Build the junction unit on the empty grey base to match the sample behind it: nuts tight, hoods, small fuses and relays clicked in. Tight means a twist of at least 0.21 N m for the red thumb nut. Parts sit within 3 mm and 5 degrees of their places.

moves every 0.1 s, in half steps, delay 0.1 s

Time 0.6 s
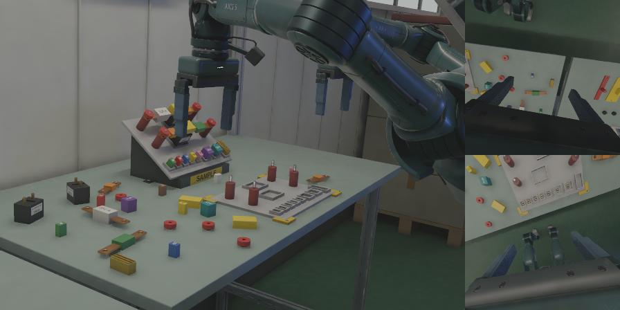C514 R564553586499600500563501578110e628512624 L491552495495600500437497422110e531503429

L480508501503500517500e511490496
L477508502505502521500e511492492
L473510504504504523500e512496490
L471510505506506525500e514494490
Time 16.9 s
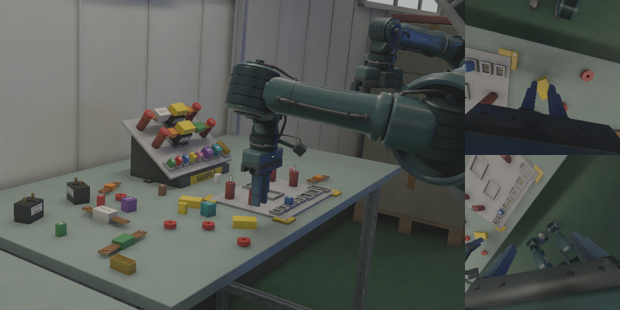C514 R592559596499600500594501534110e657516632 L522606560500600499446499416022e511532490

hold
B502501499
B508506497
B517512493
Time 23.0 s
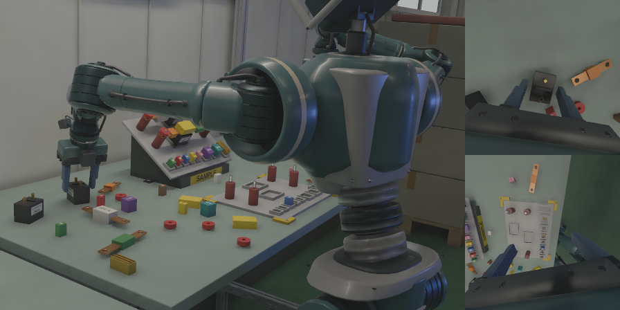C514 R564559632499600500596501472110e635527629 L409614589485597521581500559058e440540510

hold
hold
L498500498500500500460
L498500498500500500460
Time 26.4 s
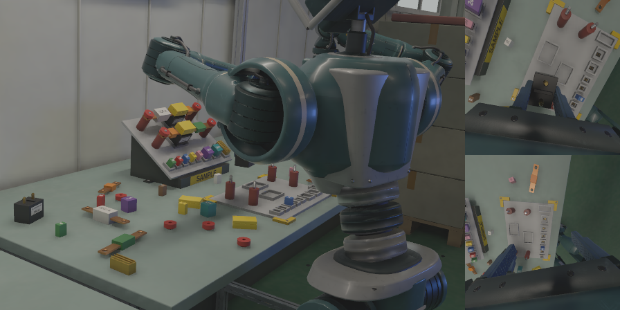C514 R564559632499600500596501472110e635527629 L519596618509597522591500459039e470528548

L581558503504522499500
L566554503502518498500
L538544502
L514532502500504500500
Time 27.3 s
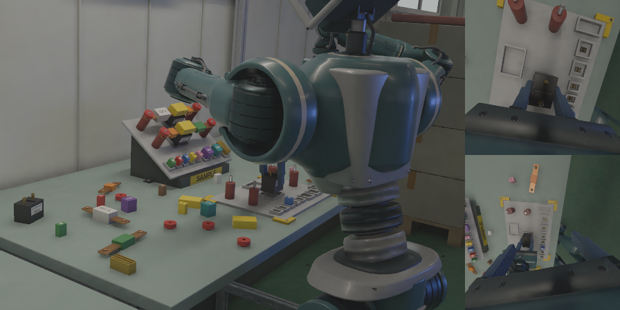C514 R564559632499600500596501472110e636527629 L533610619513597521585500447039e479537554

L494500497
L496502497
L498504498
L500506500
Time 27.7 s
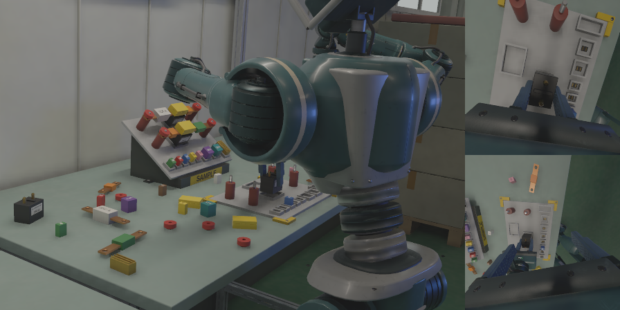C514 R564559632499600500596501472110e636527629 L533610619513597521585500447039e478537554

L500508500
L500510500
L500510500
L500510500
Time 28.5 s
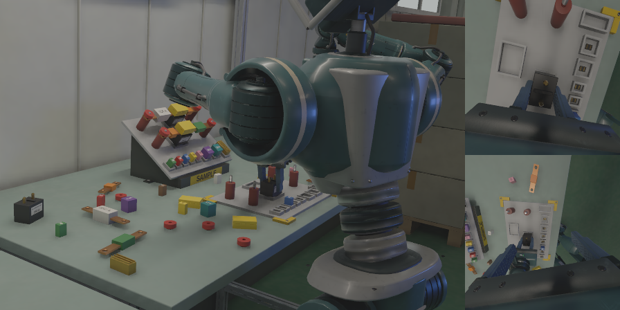C514 R564559632499600500596501472110e636527629 L533614619513597522585501447039e478539554

L500502500500500500511
hold
hold
hold
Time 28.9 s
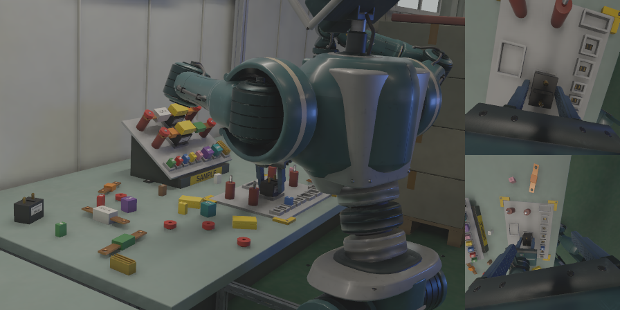C514 R564559632499600500596501472110e636527629 L533614619513597522585501447050e478539554

L500494500
L500480500
L496458497
L491434494
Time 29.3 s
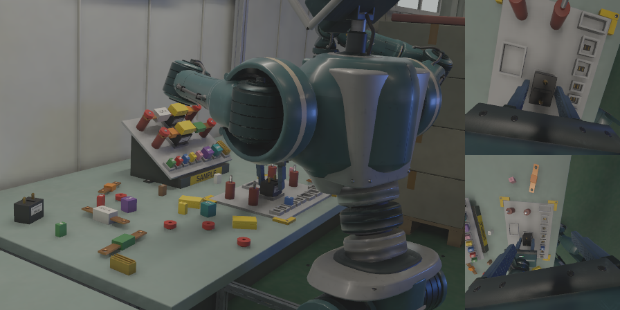C514 R564559632499600500596501472110e636527629 L532610619513597522585501447050e477537554

L472428485500498500507
L449438475502496498500
L427460464504496499500
L412482455504494499500
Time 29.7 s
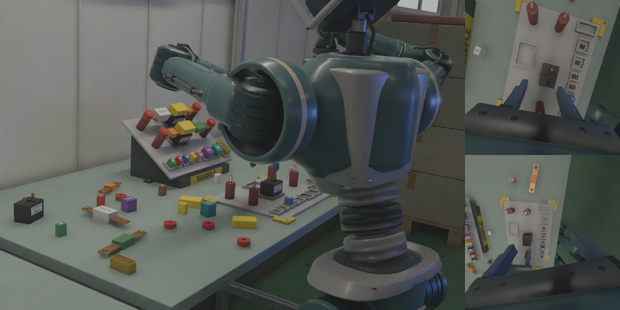C514 R564559632499600500596501472110e636527629 L525598615513596524586501449057e471530549

L403496452504494499500e426484429
L401502451504494499500
L401500451504494499500
L399500451502494498500
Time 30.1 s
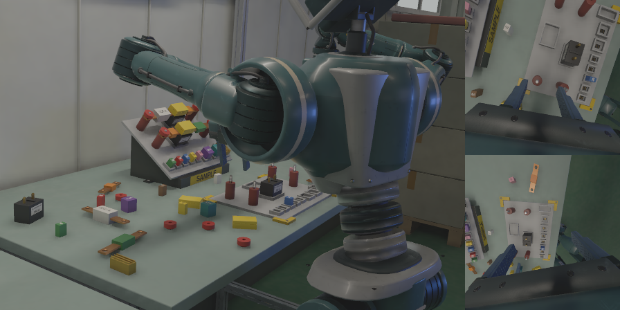C514 R564559632499600500596501472110e636527629 L501597603513595529588502453057e451527529

L401500451502494498500
L401502449504494499500
L399502449504492499500
L399500449504492499500e470504408
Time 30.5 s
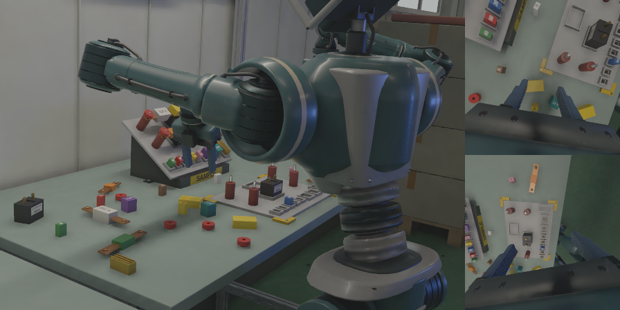C514 R564559632499600500596501472110e636527629 L480597592513594533591502458057e441529509

L401500451504494499500
L399498451504494499500
L399500449504494499500
L401500449504494499500
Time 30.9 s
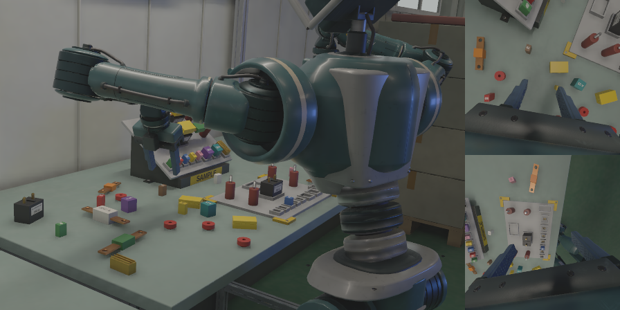C514 R564559632499600500596501472110e636527629 L461596583513592536592502462057e437531495

L399500449505492497500
L399500451505492497500
L399500451504494499500e505508444
L399500449504494499500e505506454
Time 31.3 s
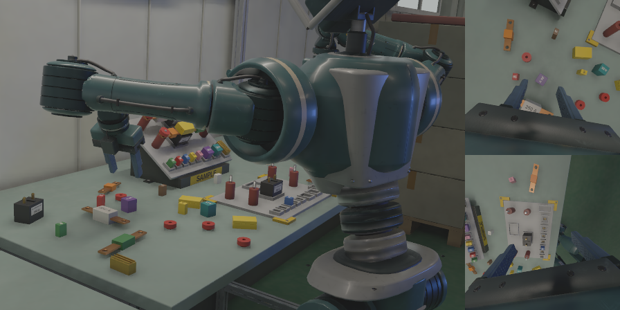C514 R564559632499600500596501472110e636527629 L437596570513590541594501467057e437535475

L401498449504494499500
L399500449504494499500
L401502451505494497500
L403500452505494497500
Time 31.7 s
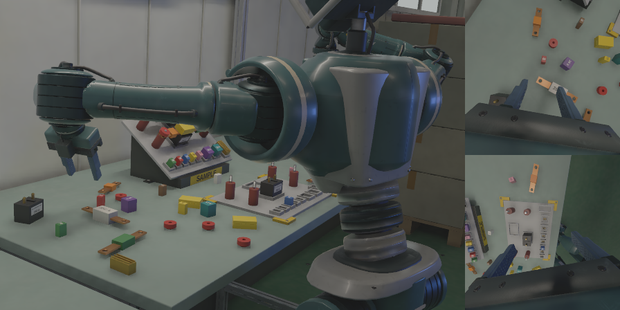C514 R564559632499600500596501472110e636527629 L418596561513589544596501470057e438537469

L401500449504492499500
L403500450504494499500
L416508458502494498500
L438522470502496498500
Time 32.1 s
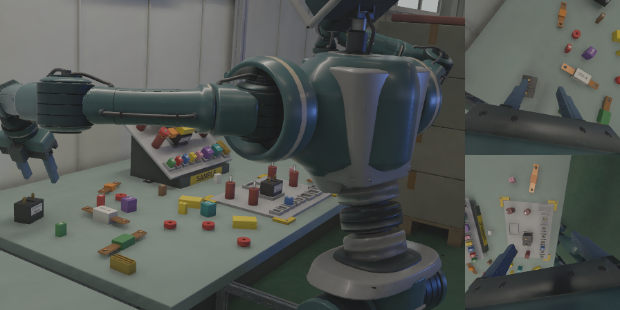C514 R564559632499600500596501472110e636527629 L396597549513587548597500475057e438540468

L460532481
L481534491500498500500
L496524497
hold
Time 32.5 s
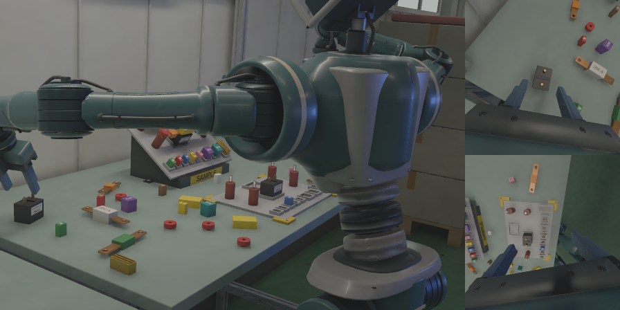C514 R564559632499600500596501472110e636527629 L390602547513587548597499476057e438542470

hold
L500500500500500500500
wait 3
L501508504
L503516509e496500510
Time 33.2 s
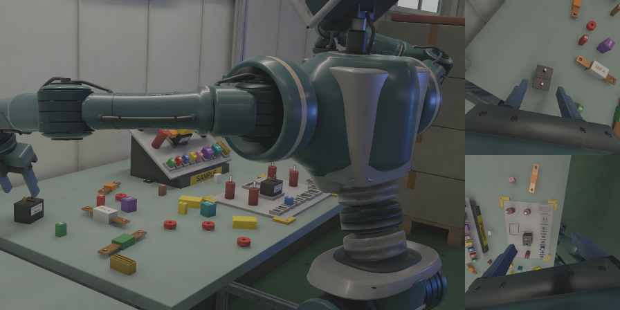C514 R564559632499600500596501472110e636527629 L390603547512587549597499477057e438543470

L504528515500502500500e497506516
L505536521e496512522
L508542524e498512522
L507540521502502500500
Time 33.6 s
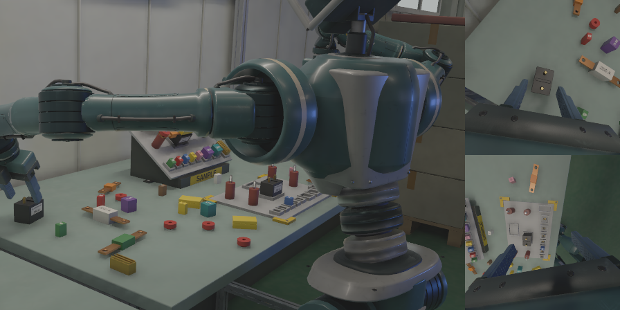C514 R564559632499600500596501472110e635527629 L391608550513587548597499476057e437544473

L505530519
L504522513
L503512507
hold
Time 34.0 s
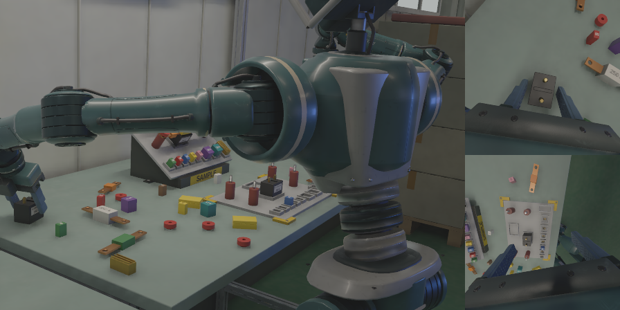C514 R564559632499600500596501472110e636527629 L392615554513586549597500475057e437547477

hold
L500500500500500500460
L498500500500500500460
L500498500500500500460
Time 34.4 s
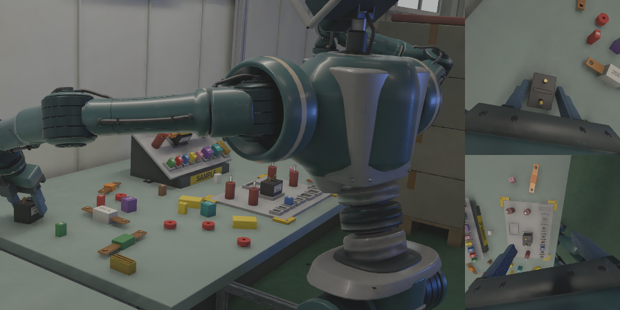C514 R564559632499600500596501472110e636527629 L392616554513586549597500475045e437547478

L500500500500500500460
L500500500500500500490
L500500500500500500490
L500500500500500500490
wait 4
L500486500
L502472502
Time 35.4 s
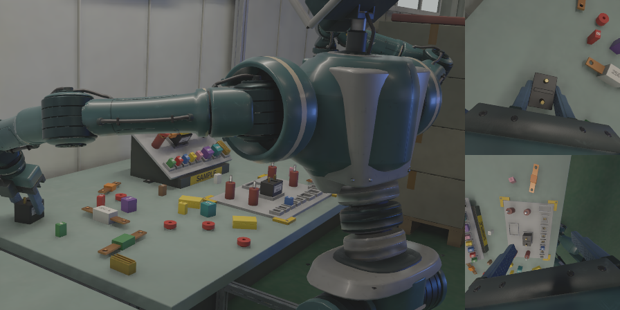C514 R564559632499600500596501472110e636527629 L392616554513586549597500475039e437547477

L507448507
L520434513500502500500
L542438527500504500500
L564456541500504500500
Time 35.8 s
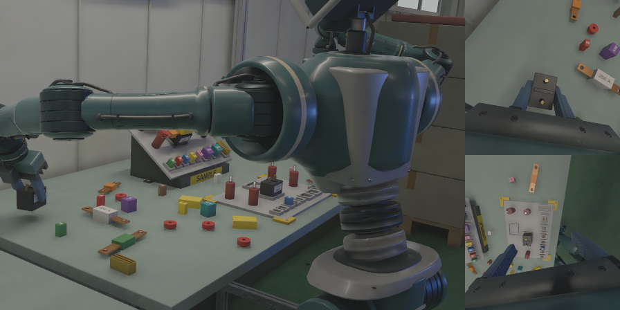C514 R564559632499600500596501472110e636527629 L394607555513586549597500474039e437543475

L579478551500506500500
L588492557500506500500
Re498500500 L592498560500506500500e497488520
L592498560500506500500e498484524
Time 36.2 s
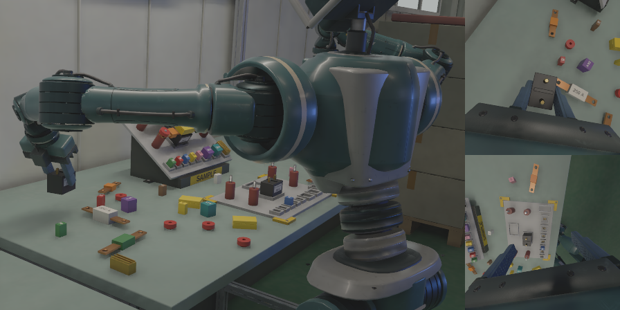C514 R564559632499600500596501472110e636527629 L413601567515587548595500470039e437539476

L592498558500506500500
L594498558500506498500
L594498560500508498500
L592498560500508500500
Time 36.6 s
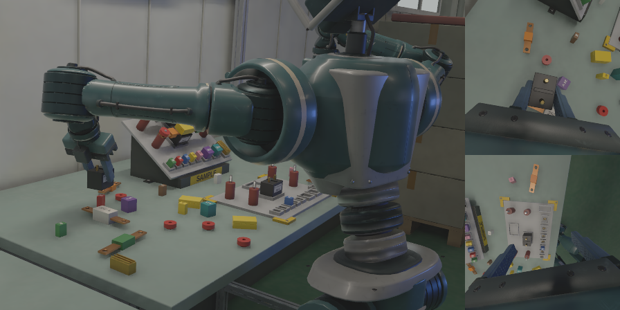C514 R564559632499600500596501472110e635527629 L433601580517587547594499466039e436537484

L592498560500506500500
L594498558500506500500e504488559
L592498558500506500500e509482568
L594498558500506500500
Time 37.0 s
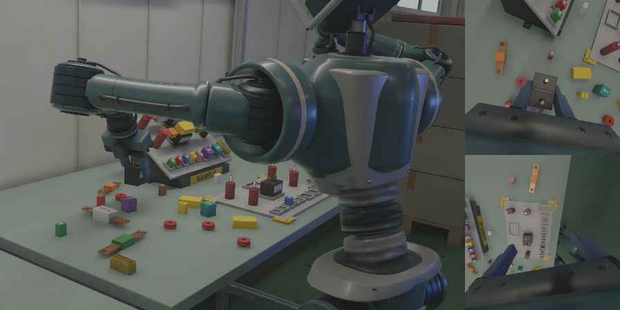C514 R564559632499600500596501472110e636527629 L452601592519587545592500461039e437535498

L592498558500506500500
L592498558502506500500
L592498558502506498500
L590498557500506498500
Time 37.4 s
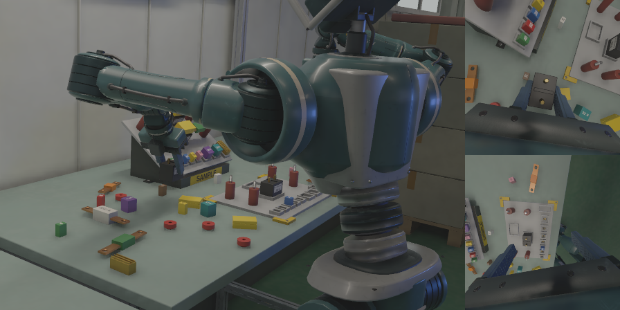C514 R564559632499600500596501472110e635527629 L472601605521587545590500457039e442534514

L592498558500506500500
L594498558500508500500e544492578
L592498558500506500500
L592498558502506500500
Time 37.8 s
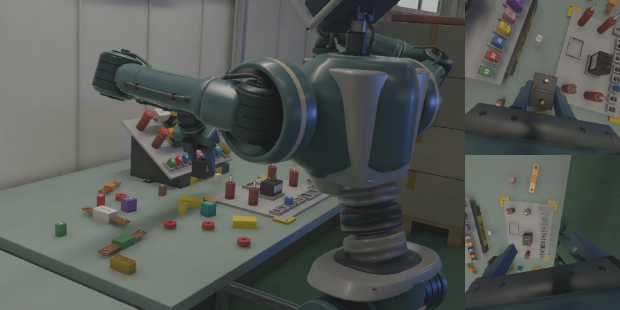C514 R564559632499600500596501472110e635527629 L489601616523587543589499453039e448533527

L592498558502506500500
L590498557502506500500
L588500555500506498500
L581504550500506498500
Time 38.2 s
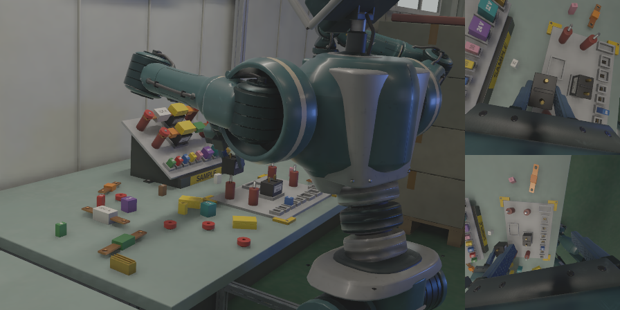C514 R564559632499600500596501472110e636527629 L511601630525587542586500449039e465536545

L565518539
L542532527502502500500
L520536515
L505530505
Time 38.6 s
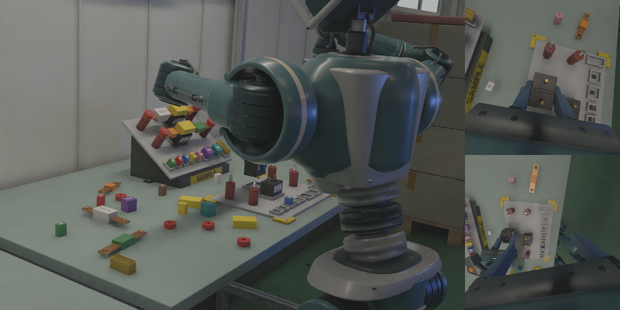C514 R564559632499600500596501472110e636527629 L524606638527587542585500447039e475541552

L500516500
hold
hold
hold
hold
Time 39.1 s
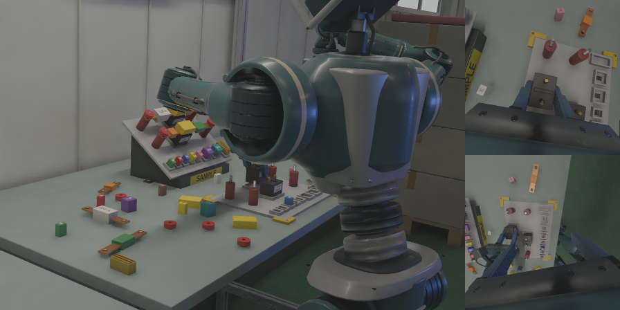C514 R564559632499600500596501472110e636527629 L524610639527587542585500447039e475542552

L498500498
L498506498
L498508498
L498510500
L500510500
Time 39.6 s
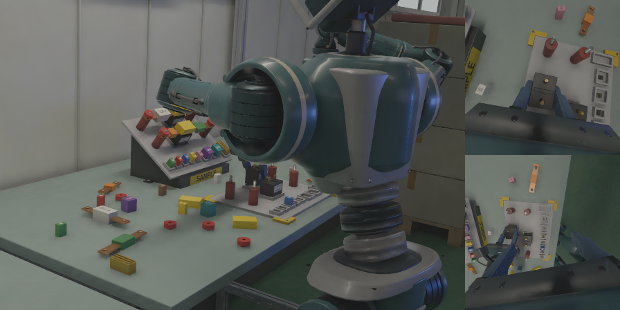C514 R564559632499600500596501472110e636527629 L523611638527587542585500447039e475543552

L500510498
L500510498
L500510500
hold
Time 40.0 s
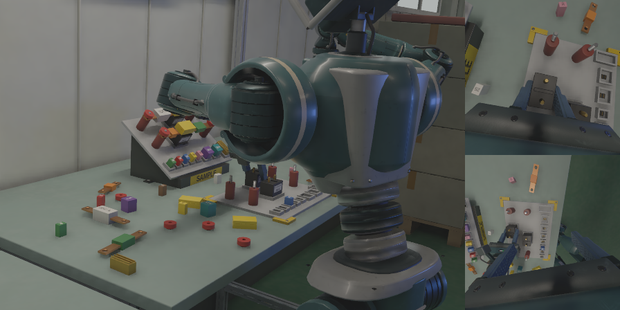C514 R564559632499600500596501472110e636527629 L523614638527587542585500447039e475545552

hold
L500498500
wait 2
L500500500
L500502500
L500504498
L500498500
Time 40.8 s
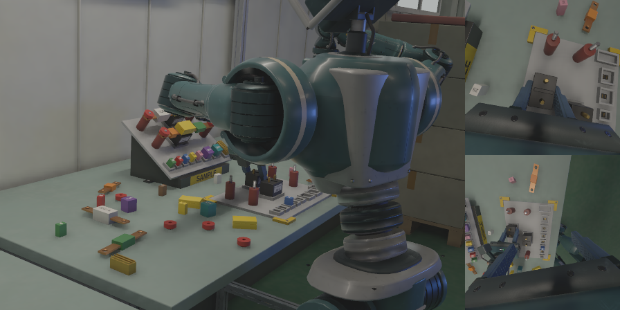C514 R564559632499600500596501472110e636527629 L523614638527587542585500447039e475545552

hold
hold
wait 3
L500500500500500500511
hold
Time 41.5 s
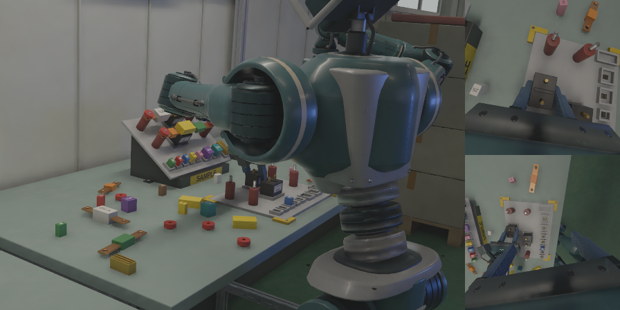C514 R564559632499600500596501472110e636527629 L523614638527587542585500447039e475545553

L500500498
hold
L500498500
L500486500
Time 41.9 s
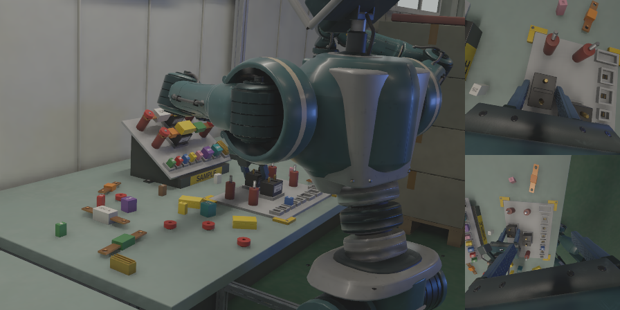C514 R564559632499600500596501472110e636527629 L523614638527587542585500447050e475545553

L500468500
L492442497
L481422495500498502492
L457418489500496502500
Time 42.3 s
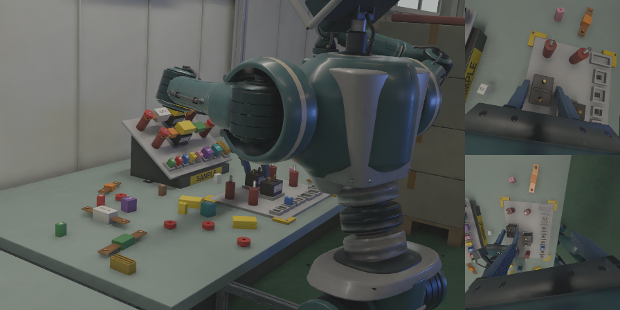C514 R564559632499600500596501472110e636527629 L523607638527587542585500447050e474541552

L434428483500494500500
L410450479500492500500
L397472475498492500500
L393490474498492500500
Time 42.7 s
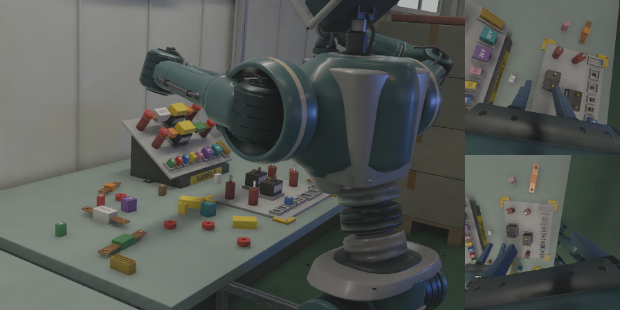C514 R564559632499600500596501472110e636527629 L507592634524587543587501451042e462532542

L391498472500490500500
L393502472500490500500
L389500474500490500500
L391500474500490500500
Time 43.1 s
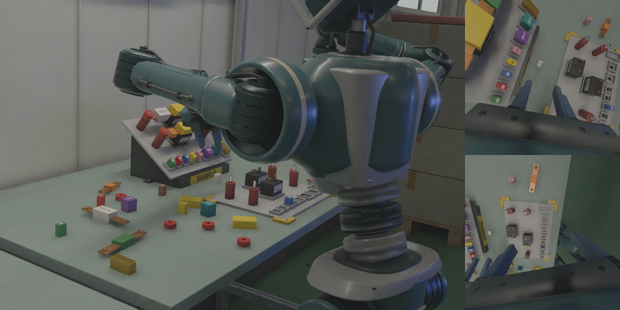C514 R564559632499600500596501472110e636527629 L484591628521587545590500457042e452533531

L389502472498490502500
L391502472498490502500e476502462
L391500474500490500500e478502460
L389500474500490500500
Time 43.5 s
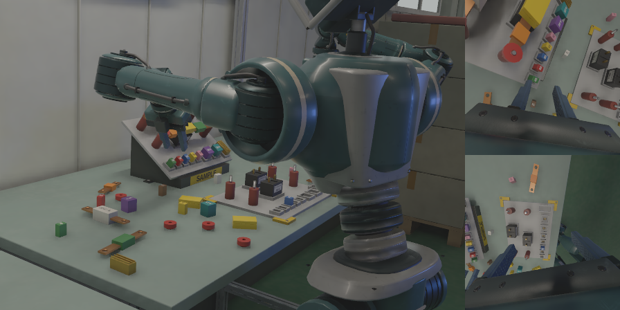C514 R564559632499600500596501472110e636527629 L464591623518587545593500463042e447534524

L391502472500490500500
L391508472500490500500
L395520473500490500500
L409544477502492500500
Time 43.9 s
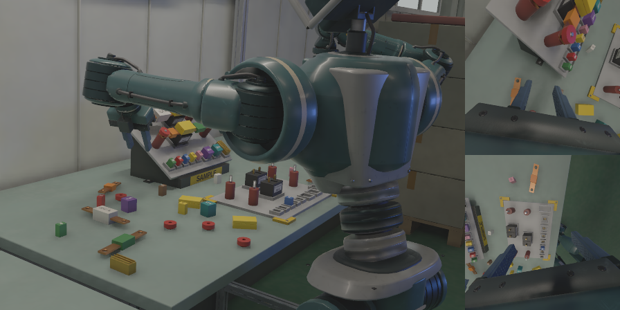C514 R564559632499600500596501472110e636527629 L437592616514587547596500471042e443538517

L428566482500494500500
L453580488500496500500
L477580494
L490562496
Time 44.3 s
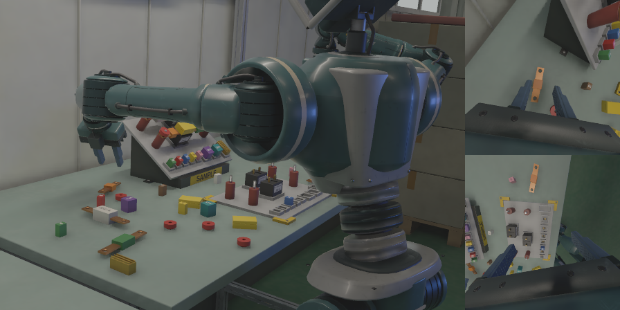C514 R564559632499600500596501472110e636527629 L424604613513587548597500474042e443545517

L498538500
L500516500
L502506500
L500500500
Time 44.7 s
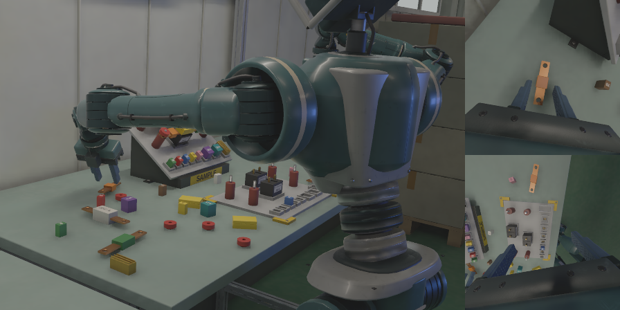C514 R564559632499600500596501472110e636527629 L423613612513587548597500475042e444550518

L500500500500498500500
hold
hold
L499504504
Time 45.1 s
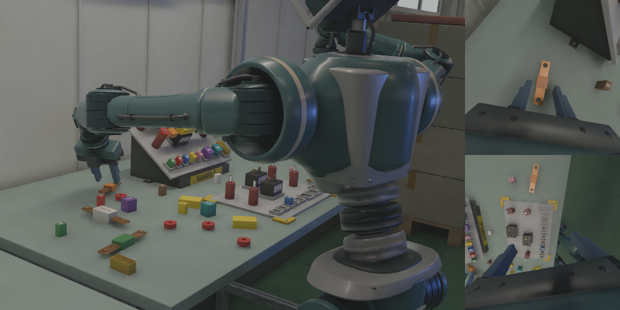C514 R564559632499600500596501472110e636527629 L423613612512587548597500475042e444550518

L501510506
L504520511
L504526515
L504524513502498500500
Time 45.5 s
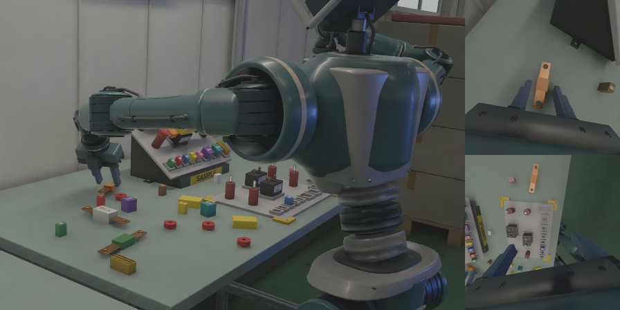C514 R564559632499600500596501472110e636527629 L423617614512587548597500475042e446553521

L503516509
hold
L500502502
hold
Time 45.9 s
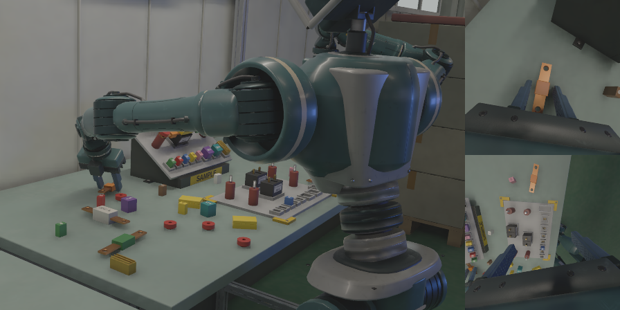C514 R564559632499600500596501472110e636527629 L424619615512586549597500476042e447554522

L500500500500500500460
L500500500500500500460
L500500500500500500462
hold
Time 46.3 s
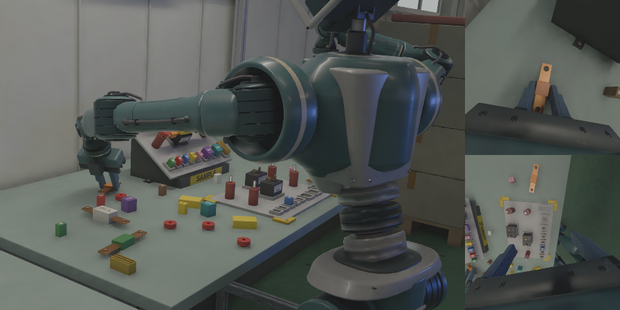C514 R564559632499600500596501472110e636527629 L424619616512586549597501476025e447554522

hold
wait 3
L499490494
L502480488
L519470483500502500500
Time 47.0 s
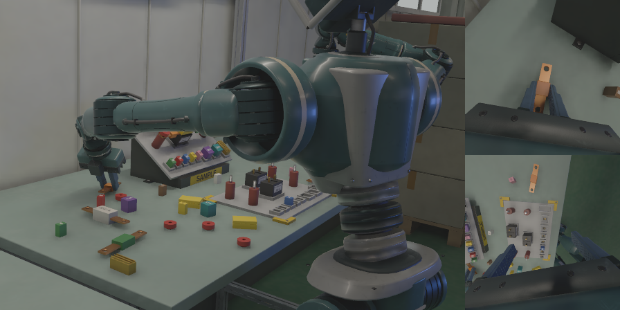C514 R564559632499600500596501472110e636527629 L424619615512586549597500476024e447554522

L542466477498506500500
L569468473498508500500
L590470472500510500500e479460456
L600472472500512500500
